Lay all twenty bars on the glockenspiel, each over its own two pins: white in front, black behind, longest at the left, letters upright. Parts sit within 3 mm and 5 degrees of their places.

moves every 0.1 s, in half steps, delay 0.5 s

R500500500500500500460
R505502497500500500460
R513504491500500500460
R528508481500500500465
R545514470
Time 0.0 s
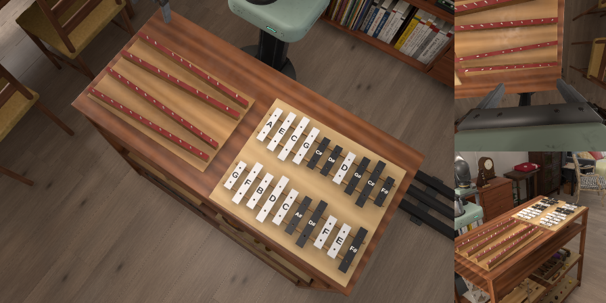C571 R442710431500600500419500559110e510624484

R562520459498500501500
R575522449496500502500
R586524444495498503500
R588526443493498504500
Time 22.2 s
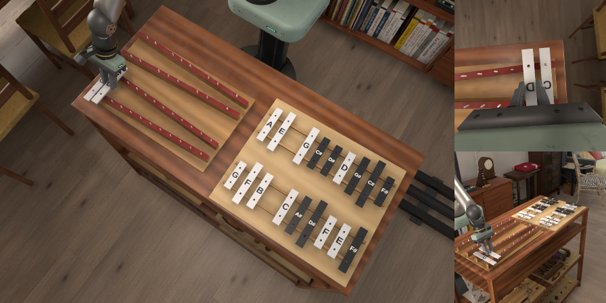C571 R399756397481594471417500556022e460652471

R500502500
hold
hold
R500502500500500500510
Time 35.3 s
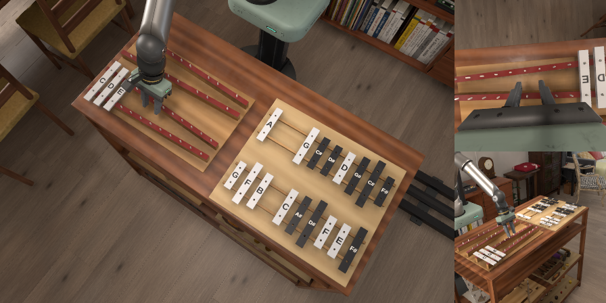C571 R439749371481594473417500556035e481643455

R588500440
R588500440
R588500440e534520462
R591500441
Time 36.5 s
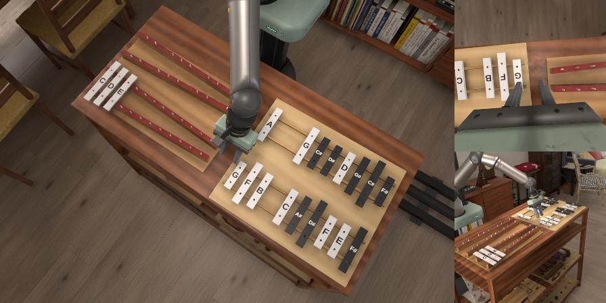C571 R498749331481594472417499556035e509653428

R500508496
hold
hold
hold
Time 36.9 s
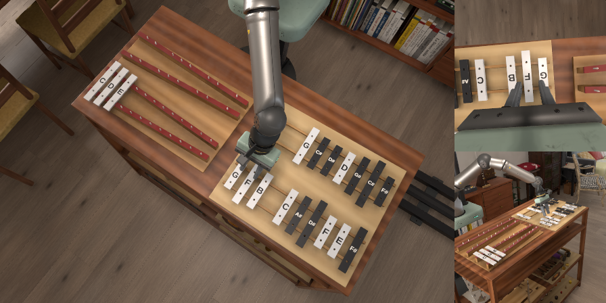C571 R510753321481594472417499556035e515661420

R499508498
R497518495
R495530491
R492538489499502498500
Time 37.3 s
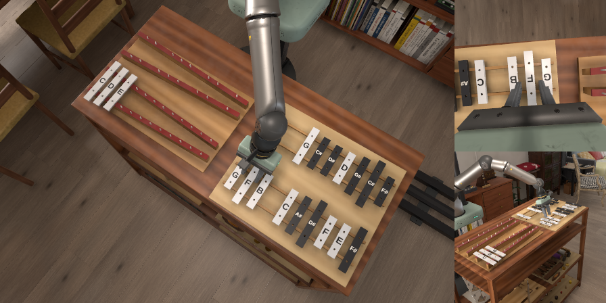C571 R511756320481594472417500555035e516663419

R492538489
R493530490500500500500
R497520495
R498510496
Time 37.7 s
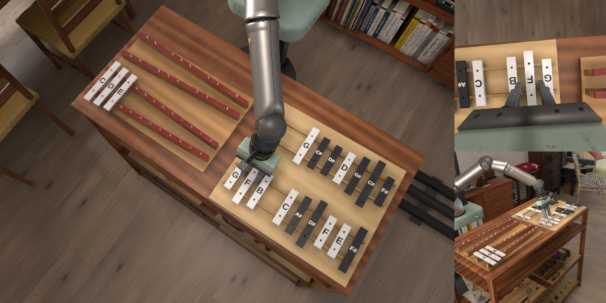C571 R510758319481594472417500555035e515664418

hold
hold
R500500500500500500478
hold
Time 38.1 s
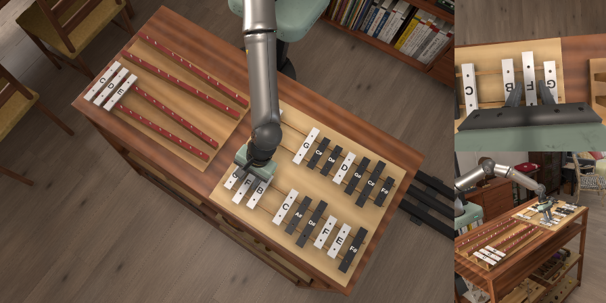C571 R509766317481594472417500556035e515669414

hold
hold
hold
hold
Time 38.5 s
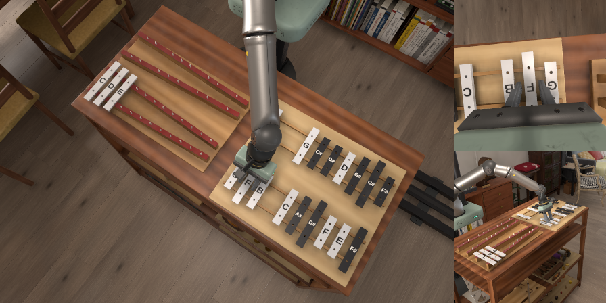C571 R509766317481594472417500556035e515670414

R500490500
R498476501
R493454504
R485438510
R465436527
R442444544e461448545
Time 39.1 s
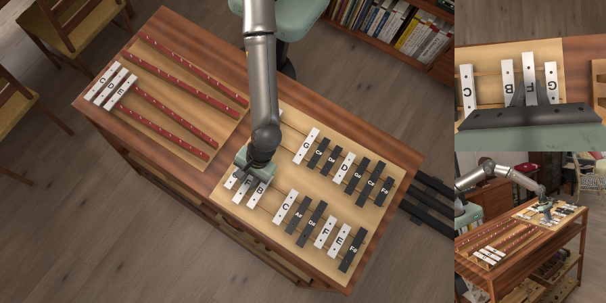C571 R509766317481594472417500556022e515670414

R423466556
R414488563
R412498564
R410500565
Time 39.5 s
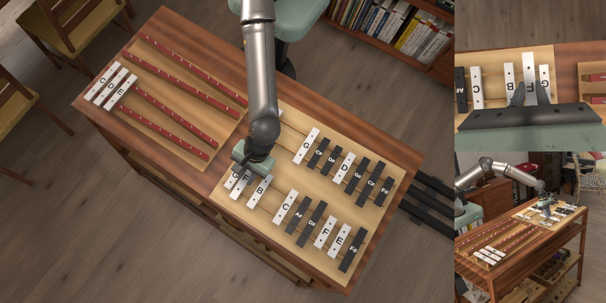C571 R506756318481594472417500556022e514665417

R411500567
R411500567
R411500567
R412500564
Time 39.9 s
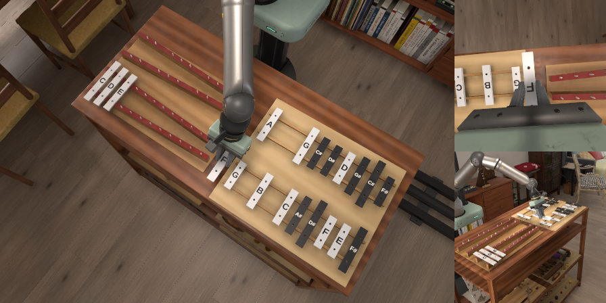C571 R489750331481594471417500556022e505655427

R412498564
R411500567502502499500
R411500567e454492546
R412500564e454496546
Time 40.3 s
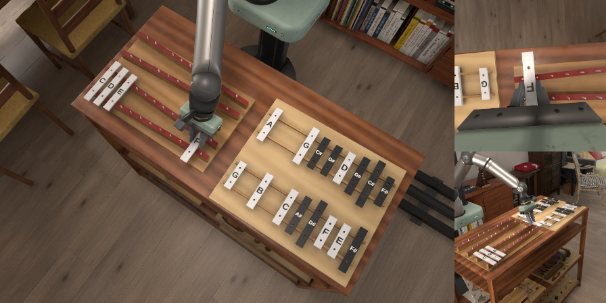C571 R469750346481594471417500556022e496648437

R410500565e458498545
R412500564e458500545
R413502566e458504545
R415506562
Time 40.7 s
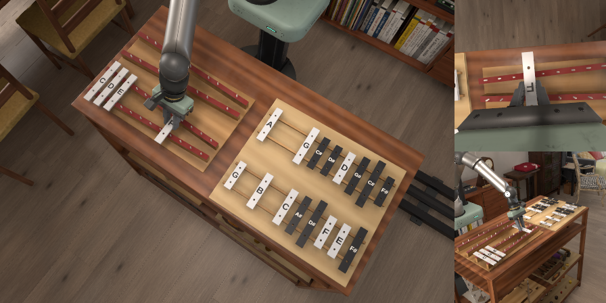C571 R450750360481594472417500556022e487645447

R429510553
R446512539
R467516524
R484516513
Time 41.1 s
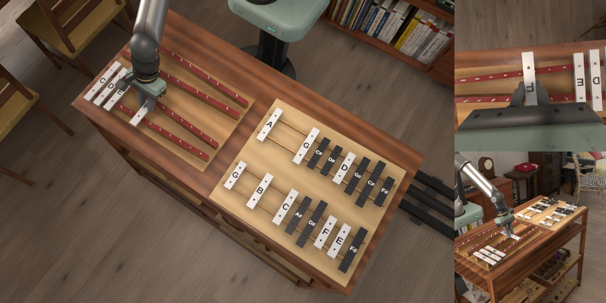C571 R430750375481594472417500556022e477645457

R494512505499500503500
R498508501
hold
R500502500
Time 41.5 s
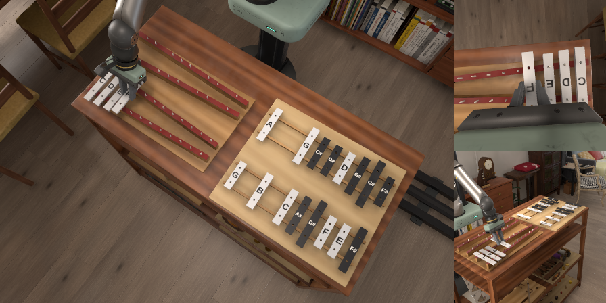C571 R416752385482594472417500556022e469647464

R500502500
hold
hold
hold
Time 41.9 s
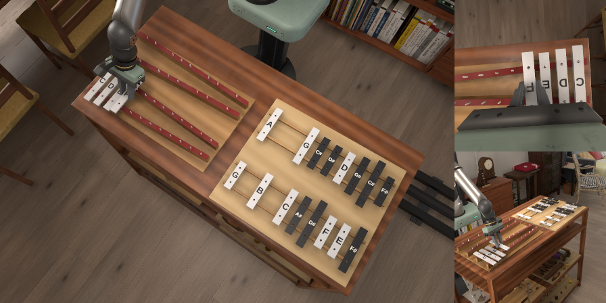C571 R415755386481594472417500556022e468648464

hold
R502502499
R502504499
R500506500
R500508500
R500510500501502497500
R502510499
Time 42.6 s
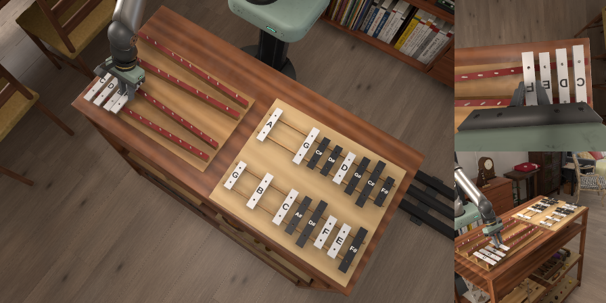C571 R415755386481594472417500556022e468648464

R500510500500500500500
R500510500
R500510500
R500508500
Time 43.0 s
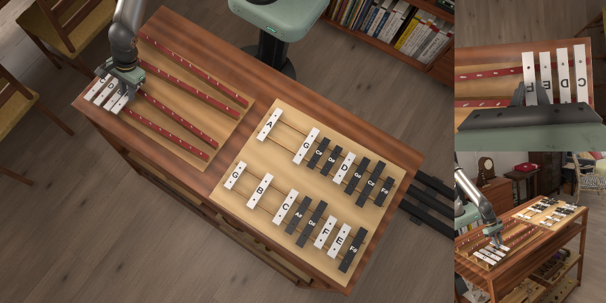C571 R415756386481594472417500556022e468649464

hold
hold
hold
R500500500500500500510
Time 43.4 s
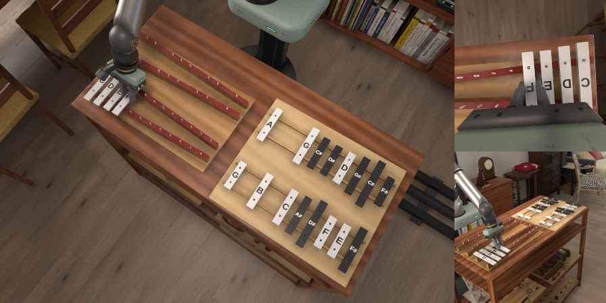C571 R415759386481594472418500557022e467650463

R500500500500500500507
hold
hold
R500496500
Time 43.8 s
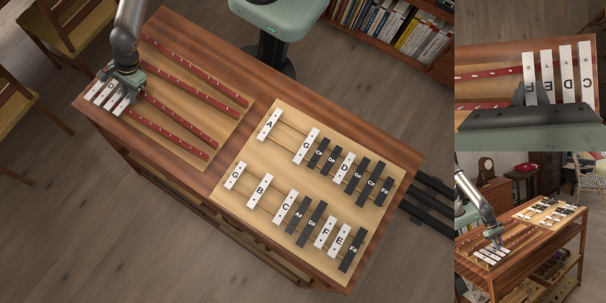C571 R415760386481594472418500557022e466650462

R500488500
R506474499
R514460497
R537458492500500500506
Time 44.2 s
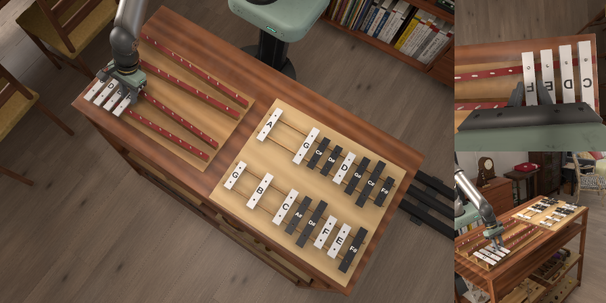C571 R415760386481594472418500557029e466650462

R564468484
R588482479
R598492476
R600498475
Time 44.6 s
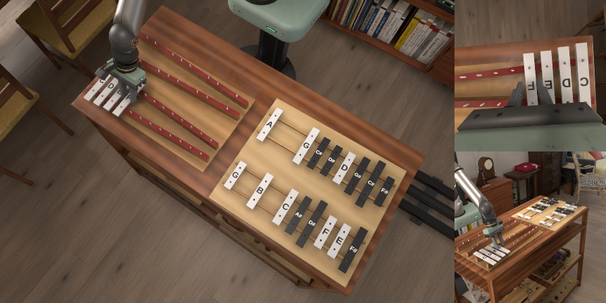C571 R416756386481594472418500557029e468649463

R602500476
R604500475
R604500475e549486486
R602500476500498500500e546488485
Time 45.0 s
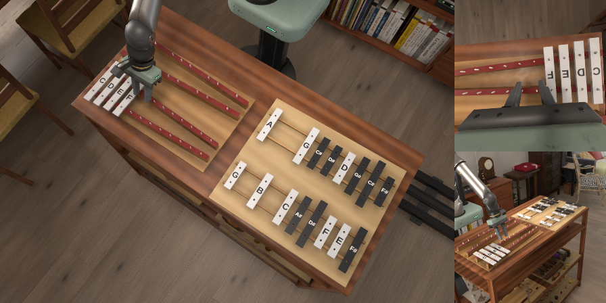C571 R431750382481594472418500557035e477642463

R602500476e550488483
R604500475e549492481
R601500474
R602498474
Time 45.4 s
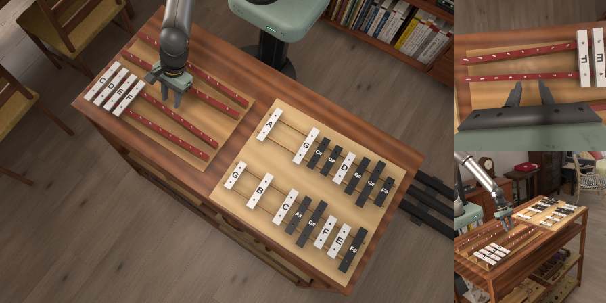C571 R454749377481594472418500557035e489637459

R604500475
R604502475
R602500476
R602500476
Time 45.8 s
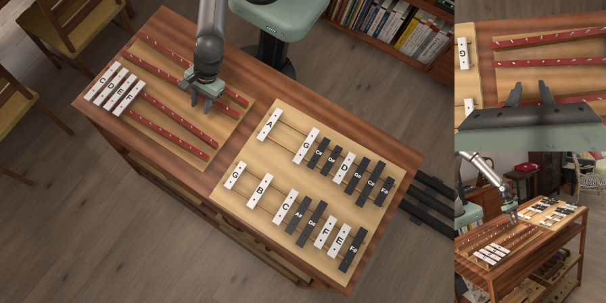C571 R477749371481594472417500556035e500635455

R602500476
R603500473
R601500474500498500500
R602500476
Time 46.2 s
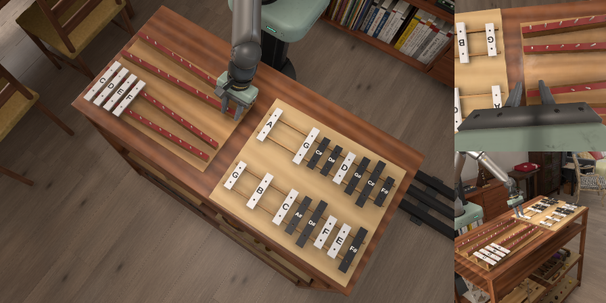C571 R499749366481594472417500556035e511635451

R602500476
R602502474e537522472
R599506473e538526469
R585512476e538528469
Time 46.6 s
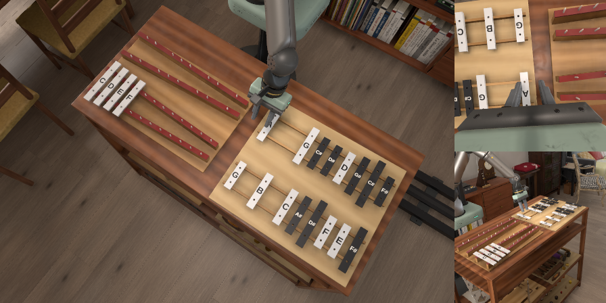C571 R522749360481594472417500556035e521636446

R565520477e532528470
R540524481e521524475
R519520488e511516483
R506512495
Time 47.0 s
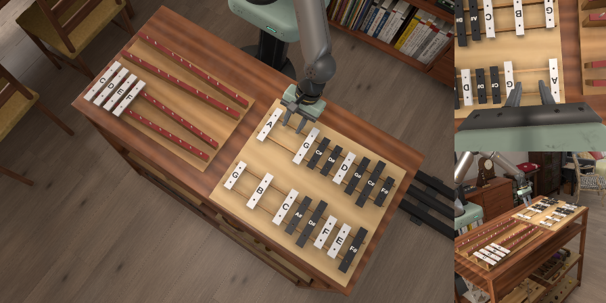C571 R545750354481594472417500556035e530640440

R499508498
R499506498
hold
hold
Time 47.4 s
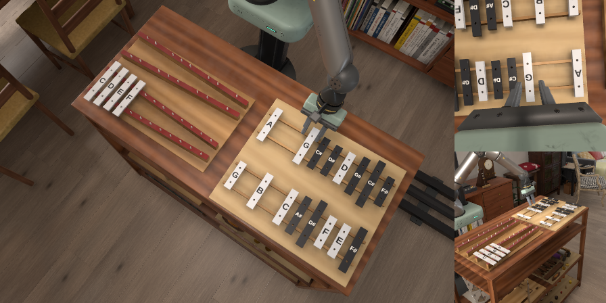C571 R557754350481594472417500556035e537646434

hold
R497506499
R495516496
R493530490
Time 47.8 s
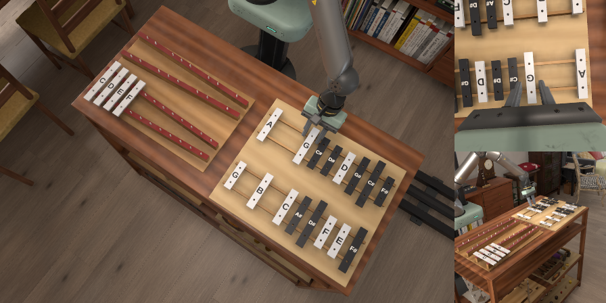C571 R557756349481594472417500556035e537647432

R491538487
R492538489
R495530491
R497518495
R498508496
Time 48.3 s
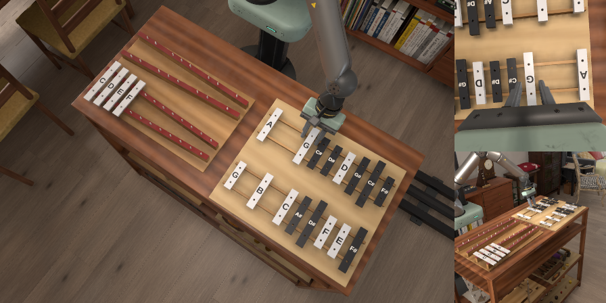C571 R556758349481594472417500556035e537648432

R497504499
hold
hold
R500500500498500501478
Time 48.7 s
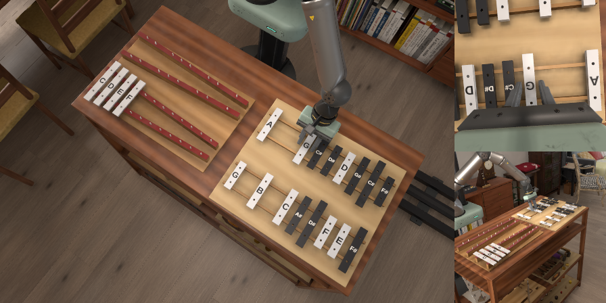C571 R555765346481594472417500555035e538653427

hold
hold
hold
hold
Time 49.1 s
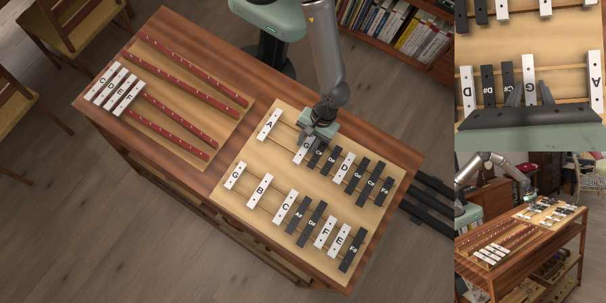C571 R555766346481594472417500555035e538653427

hold
R500490500
R500476500
R494456501
R484440504
R461436511
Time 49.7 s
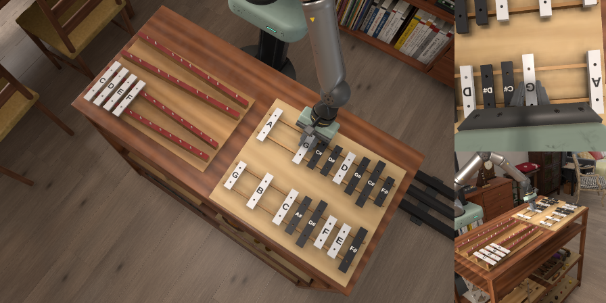C571 R555766346481594471417500555022e539653427

R435442518
R411464524
R400486525
R397498527503502501500
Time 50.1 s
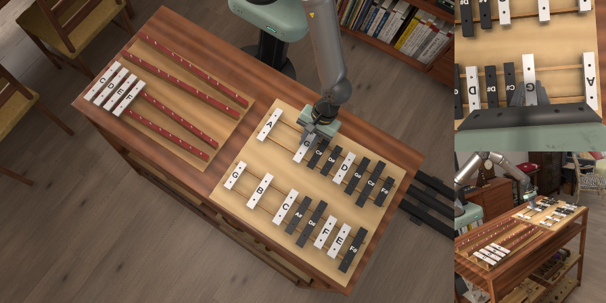C571 R554761346481594471417500555022e538651429

R395500528
R395500528
R395500528e448486525
R397498527
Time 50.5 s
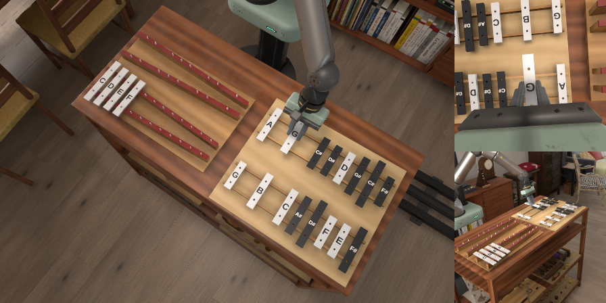C571 R541749350481594471417501555022e529642437

R397500527
R395500528
R395498528
R397500527
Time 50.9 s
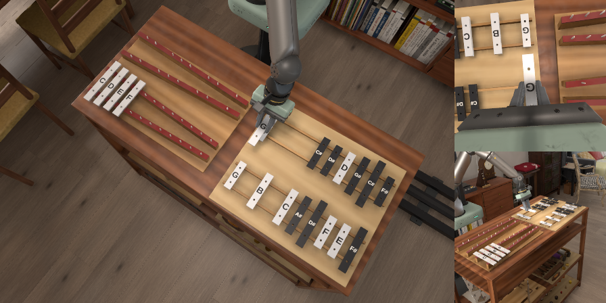C571 R518749356481594472417500556022e520638443

R397500527498502501500
R395500528
R395500528
R395500528
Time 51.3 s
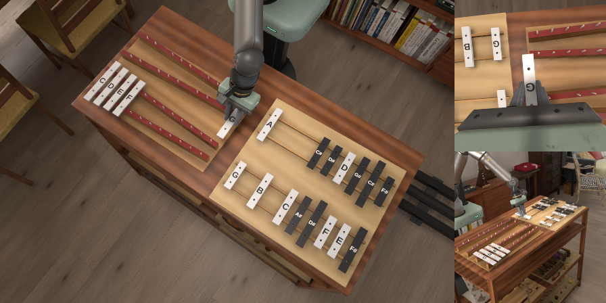C571 R495749362481594472417500556022e509636448

R397500527
R397500527
R397500527
R397500527
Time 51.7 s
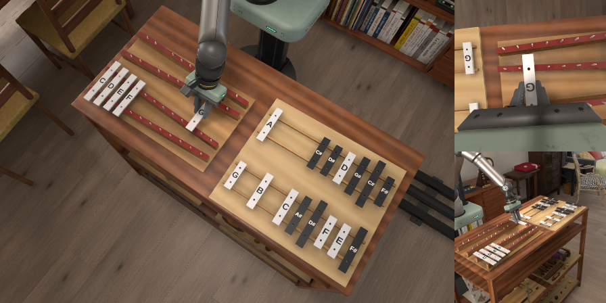C571 R472749368480594471418500557022e499636453

R401504527e440524523
R419510522
R440514515
R468516508
